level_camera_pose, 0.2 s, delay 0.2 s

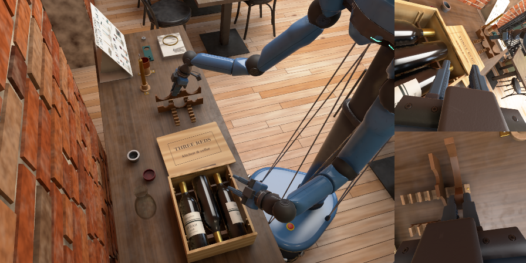R -122 1176 1169, -39 91 -11, -27 0 96, 13. L 140 1048 562, -64 39 66, 41 -56 72, 36. Base. Camera 1264, 0 79 61, 100 0 0
R469794542461591489473500596013 L535762391436539566541444572036 B500500500

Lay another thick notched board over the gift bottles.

R470791541461591487474502596000 L535762391436539567540442571036
